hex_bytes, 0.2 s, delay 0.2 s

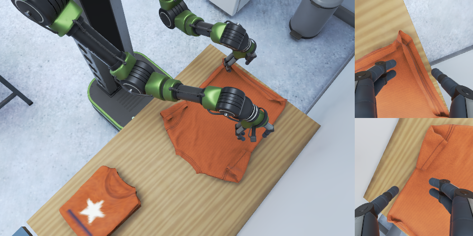R 283 982 300, 22 96 -19, -97 23 4, 59, tips 0 -39 145, 12 37 146, -12 38 146. L 265 1049 634, 0 100 0, 95 0 30, 69, tips 0 44 146, 12 -42 147, -12 -43 147. Base. Camera 1102, 0 94 35, 100 -1 0

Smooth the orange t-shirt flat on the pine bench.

9918D68257517AD94A8708008008008008008008008008007D8807884800800800722800800800800800800800800800800800800
